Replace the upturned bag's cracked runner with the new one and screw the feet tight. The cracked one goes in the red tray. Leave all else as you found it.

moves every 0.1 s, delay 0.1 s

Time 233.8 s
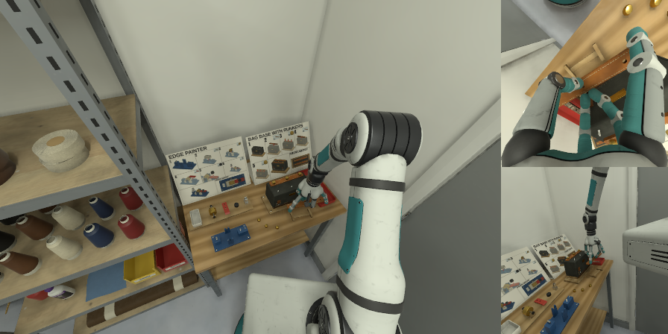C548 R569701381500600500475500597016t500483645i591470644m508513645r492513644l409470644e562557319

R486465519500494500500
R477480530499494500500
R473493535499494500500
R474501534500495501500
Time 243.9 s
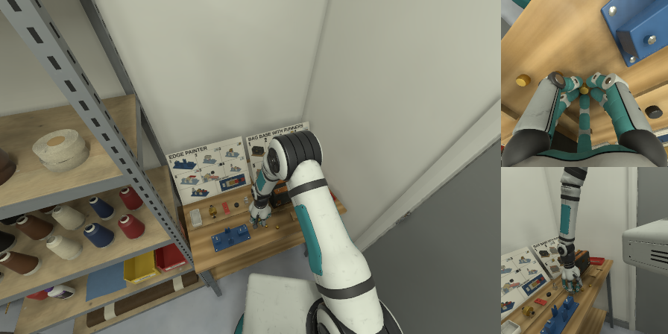C548 R514734372500600500462500592020t500482646i517495647m511515646r489515646l483495647e528579331

R501499499t500501499i497501499m499498499r501498499
Rt500503498i494502497m496495497r503495497l507502497
Rt500504497i492502496m496495496r504495496l508502496
Ri493502496r503496497
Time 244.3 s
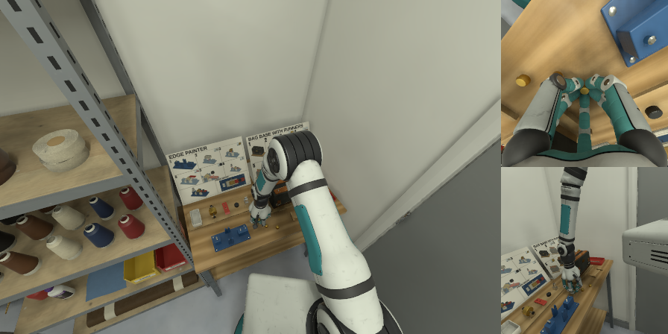C548 R514734372500600500462500592015t500484646i514495646m509512646r491512646l486496646e528579331

hold
hold
hold
Rl507502496
Rt500503499m497496498
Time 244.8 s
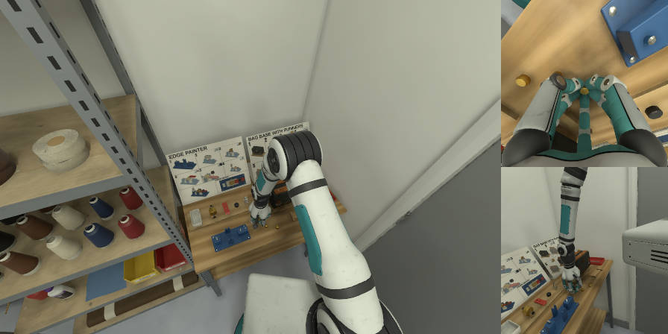C548 R514734372500600500462500592014t500485645i514495646m509512646r491512645l486496646e529579331

hold
hold
R501494499m497496497
R501487499t500503498
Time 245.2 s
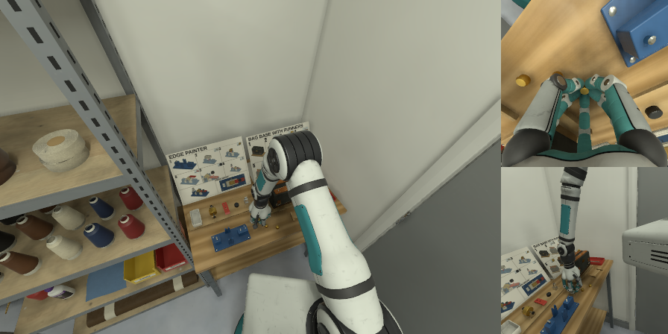C548 R514734372500600500462500592014t500485646i514496646m509512646r491512645l486496646e528579331

R501477499
R501468499
R501459499
R501454499499499500500
